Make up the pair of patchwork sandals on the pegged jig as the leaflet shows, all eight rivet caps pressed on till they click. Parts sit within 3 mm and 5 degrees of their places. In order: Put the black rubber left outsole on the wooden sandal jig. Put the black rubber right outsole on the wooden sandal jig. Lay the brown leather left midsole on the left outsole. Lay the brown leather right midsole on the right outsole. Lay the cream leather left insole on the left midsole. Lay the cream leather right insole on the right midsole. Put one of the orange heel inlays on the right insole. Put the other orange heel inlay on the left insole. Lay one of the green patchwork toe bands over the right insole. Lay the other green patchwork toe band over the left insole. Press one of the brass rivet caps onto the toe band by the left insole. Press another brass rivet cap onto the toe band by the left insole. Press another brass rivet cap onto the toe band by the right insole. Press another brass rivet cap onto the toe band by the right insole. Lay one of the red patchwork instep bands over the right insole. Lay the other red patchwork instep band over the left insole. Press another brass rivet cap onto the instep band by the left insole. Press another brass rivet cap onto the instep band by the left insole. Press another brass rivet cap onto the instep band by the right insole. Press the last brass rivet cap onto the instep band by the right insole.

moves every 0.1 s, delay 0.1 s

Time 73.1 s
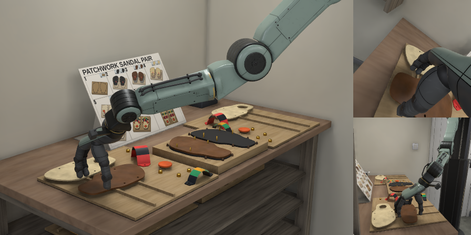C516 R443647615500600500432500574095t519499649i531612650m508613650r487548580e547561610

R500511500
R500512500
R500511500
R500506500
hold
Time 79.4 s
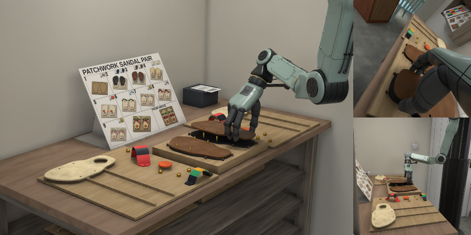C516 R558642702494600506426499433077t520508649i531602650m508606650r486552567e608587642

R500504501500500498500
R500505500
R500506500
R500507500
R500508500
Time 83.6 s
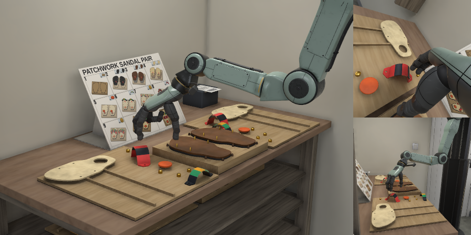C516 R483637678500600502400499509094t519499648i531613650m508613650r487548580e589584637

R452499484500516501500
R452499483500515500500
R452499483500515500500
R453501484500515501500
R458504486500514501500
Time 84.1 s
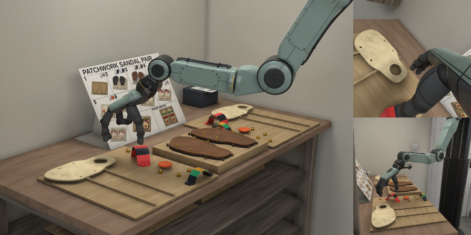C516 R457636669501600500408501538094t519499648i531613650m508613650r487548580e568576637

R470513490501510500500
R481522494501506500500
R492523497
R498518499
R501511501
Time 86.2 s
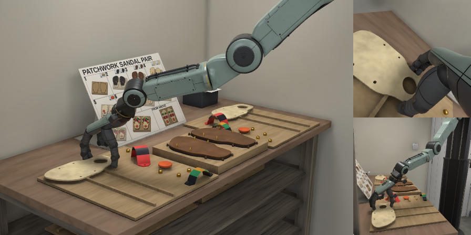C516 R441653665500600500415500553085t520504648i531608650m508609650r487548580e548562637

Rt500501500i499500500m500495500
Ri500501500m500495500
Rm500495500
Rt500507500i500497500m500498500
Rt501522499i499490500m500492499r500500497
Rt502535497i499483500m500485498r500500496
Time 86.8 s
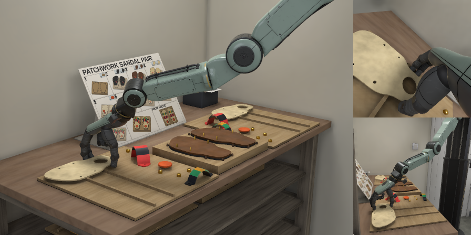C516 R441653665500600500415500553080t520506648i531607650m508604650r487548580e548562637

Rt502538495i499481500m499482497
Rt502538494i499480499m499480496r500500497
Rr500500497
Ri499480499r500500497
Rm500480497r500501497
Rr500501497
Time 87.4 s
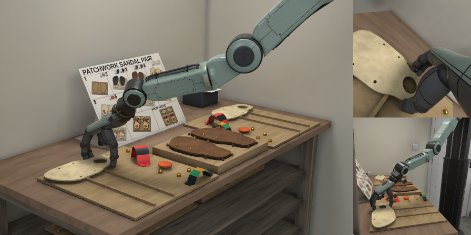C516 R441653665500600500416500553077t519509649i531606650m508604649r487548573e548562637

R500496500
R500489500r500501497
R502481501500501500500
R507474501500503500500
R515473501500507500500r500501498
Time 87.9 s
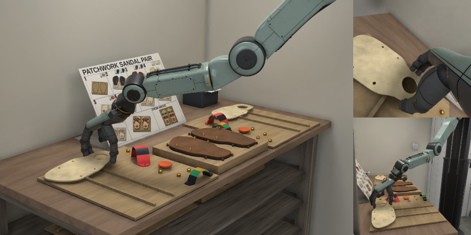C516 R442648665500600500416500554077t519509649i531606650m508604650r487550569e550565636

R526478502500512501500
R533486504500516501500
R537494504501518500500
R537498504501519500500
R537499504500519500500
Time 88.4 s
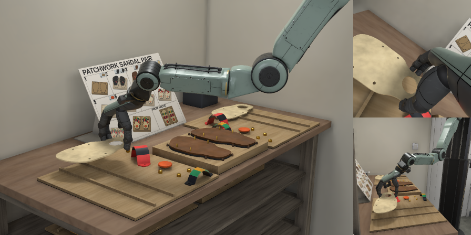C516 R456638666498600501431498573077t519509649i531606650m508604650r487551567e566576632

R538499505500518500500
R538499505500518500500
R538498505500519500500
R538498504500519500500
R537499504500519501500
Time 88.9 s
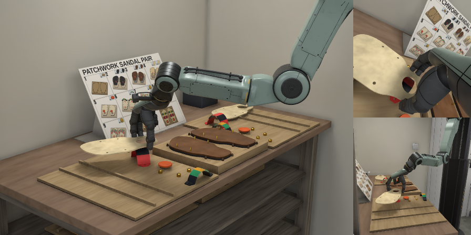C516 R477637668497600502461497592077t519509649i531606650m508604650r487551567e580582628

R537499504500519500500
R538499505500519500500
R538499505500519500500
R538498505500519501500
R538498504500519501500
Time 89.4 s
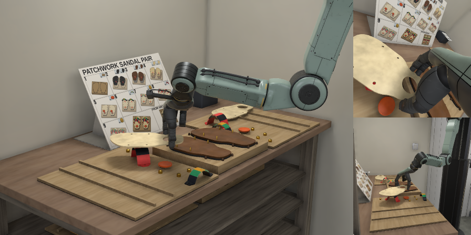C516 R498636670495600503497497600077t519509649i531606650m508604650r487551567e592586626

R538499505500518500500
R538499505500518500500t504538494r500501500
R537498505500519501500
R538498505500519501500
R536502504499518501500
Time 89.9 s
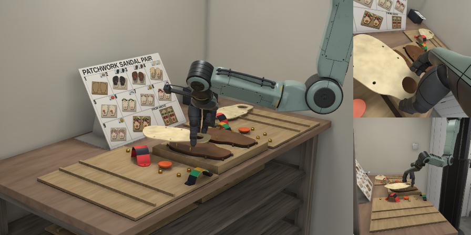C516 R519635672494600505532498595077t520509649i531606650m508603650r487552567e602588625

R532507504499516500500
R523512503500512500500
R511516502500506500500
R503513500
R500506500
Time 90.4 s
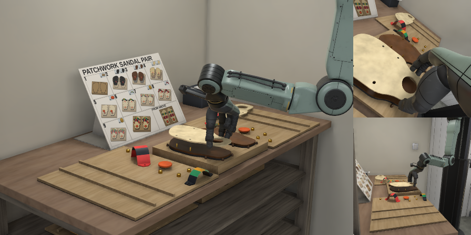C516 R534639674493600505554500584077t520509649i531606650m508603650r487552567e609588624

R500501500
hold
hold
R500503499
R500507499500501500500
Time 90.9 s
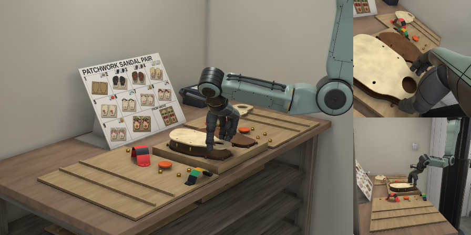C516 R534641673494600505554499584077t520509649i531606650m508603650r487552567e609588624

R501508499
R500507500
R500507500t502538494
R500507500
R499504499
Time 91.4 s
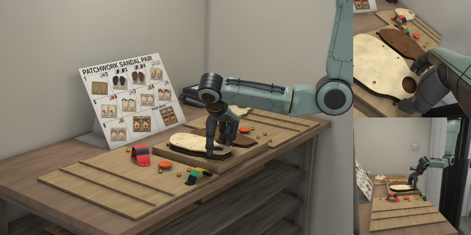C516 R534646673494600505555499584077t520509649i531606650m508603650r487552567e608588624

R499501499501499501500
R499500499
R499500499500500500500t501529497i499485500m499485498
Rt500510500i500495500m500495500
Rt500499500i500501500m501500500
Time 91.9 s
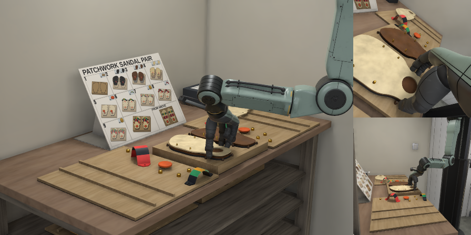C516 R534646673494600505555499584077t520509649i531607650m508603650r487552567e609588624

Rm500501500
hold
R500500500t500499500i500501500m500501500
Rt500497500i500502500m500502500
Rt500493500i500506500m500507500r500498504
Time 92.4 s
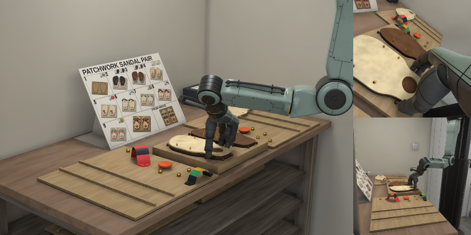C516 R534646673493600505555499584082t520506649i531609650m508606650r487552567e608588624

Rt499493500i500507500m500507500r500497507
Rt499496500i500504500m500504500r500497508
Rt499500500i500499500m500499500r500499507
Rm500499500r500500505
Ri500497500m500499500r500500504
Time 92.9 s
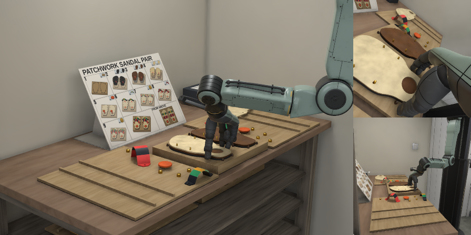C516 R534646673493600505554499584094t519500649i531614650m508611650r487549576e609588624

Rt500501500i500498500
Ri500498500
R500498500t500498500i500501500m500503500
R500493501i500502500
R501487504500499500500
R504483516500495499500
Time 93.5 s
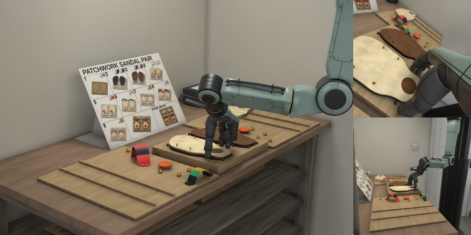C516 R534645673493600505554499584095t519499649i531613650m508613650r487549579e609588624

R507481529500492499500
R509482540500490499500
R510483546501489499500
R511483548501488499500
R511483548501488499500
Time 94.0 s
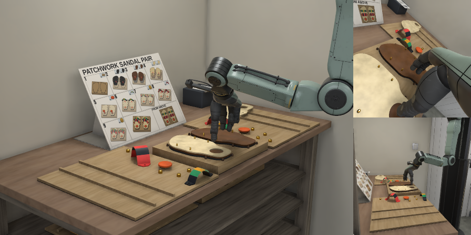C516 R538635690494600504541499591096t519499649i531614650m508614650r487549579e611588625

R511482548502488499500
R511482548502488499500
R511483549502488499500
R510483549502488500500
R510482549501487500500
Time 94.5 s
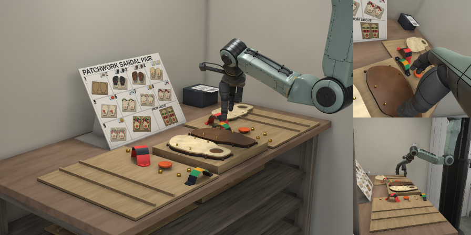C516 R545626716496600502518498598096t519499649i531614650m508614650r487549579e609588628

R511482548501488499500
R511482549502488499500
R511483549501488499500
R511483548501488499500
R511482548501488499500
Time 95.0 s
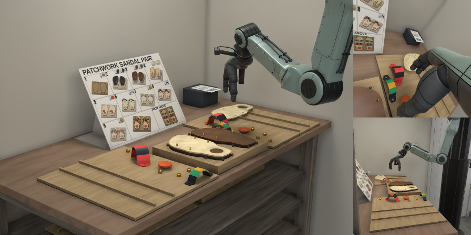C516 R552616743497600502494498600096t519499649i531614650m508614650r487549579e603586643

R511482548501488499500
R511482549501488500500
R511483548500488500500
R511483548500488499500
R511482548501488499500
